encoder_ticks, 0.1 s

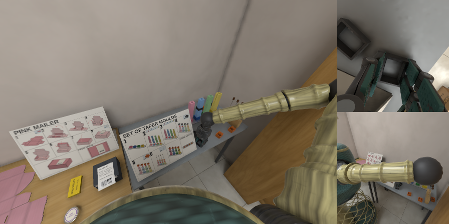R joints 119 56 33 127 -97 -55 122, 549 -305 24, 0 0 -100, -84 -54 0, 37. Torso joints 605. Base. Camera 133 -13 721, 73 -11 -67, -15 -99 0
3402,2690,2422,3496,945,1421,3440,37,605,0,0,2048

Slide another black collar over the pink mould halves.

3402,2688,2422,3495,945,1421,3441,33,606,0,0,2048
